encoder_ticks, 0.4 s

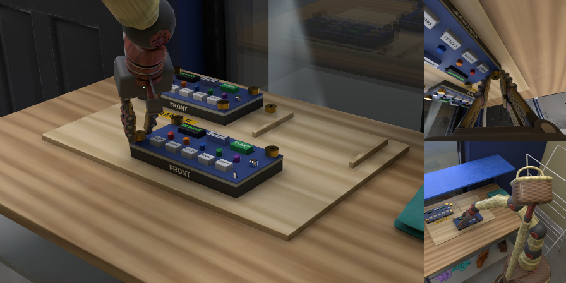R joints -35 6 40 87 46 28 -78, 515 458 79, 14 51 -85, -97 26 0, 22. Torso joints 51. Base. Camera -6 -603 589, 49 76 -42, 83 -55 -3
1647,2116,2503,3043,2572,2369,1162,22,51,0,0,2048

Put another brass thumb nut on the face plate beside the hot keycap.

1647,2112,2507,3043,2577,2363,1155,37,51,0,0,2048
